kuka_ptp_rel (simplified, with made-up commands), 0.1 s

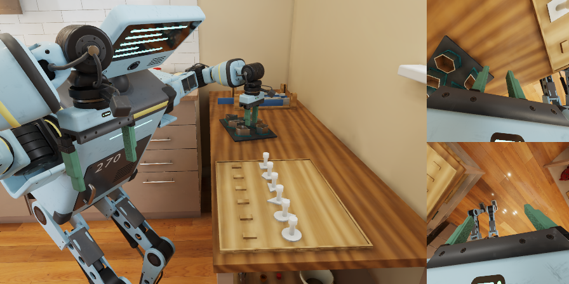R joints 159 57 -87 118 125 -109 68, 378 -261 296, 0 0 -100, 0 -100 0, 110. L joints 115 104 -71 118 -83 99 1, 329 532 124, -1 1 -100, -24 -97 -1, 38. Torso joints 311. Base. Camera 784 -570 549, -46 79 -40, 87 50 -2

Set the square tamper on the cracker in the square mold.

L: PTP_REL {A1 -0.43, A2 -3.73, A3 0.88, A4 0.11, A5 -0.30, A6 0.81, A7 2.87}
L: GRIP(40.1)
